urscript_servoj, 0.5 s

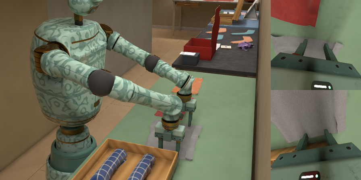R joints 98 26 -116 73 -104 75 -66, 573 -193 813, 0 -1 -100, 100 1 0, 56. L joints 71 10 -67 64 94 -112 -7, 571 72 816, 0 0 -100, 100 -2 0, 56. Torso joints 289. Base. Camera 813 -1222 1512, -32 87 -38, 94 35 0
servoj([1.7050, 0.4570, -2.0323, 1.2671, -1.8181, 1.3156, -1.1592]) # right
rq_move(125) # right
servoj([1.2369, 0.1752, -1.1659, 1.1193, 1.6401, -1.9583, -0.1180]) # left
rq_move(125) # left
set_torso([0.289])
set_base([0.000, 0.000, 0.0000])

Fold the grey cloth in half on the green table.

servoj([1.6965, 0.4533, -2.0322, 1.2599, -1.8194, 1.3088, -1.1583]) # right
rq_move(144) # right
servoj([1.2314, 0.1678, -1.1658, 1.1003, 1.6264, -1.9438, -0.1362]) # left
rq_move(144) # left
set_base([0.000, 0.000, -0.0001])
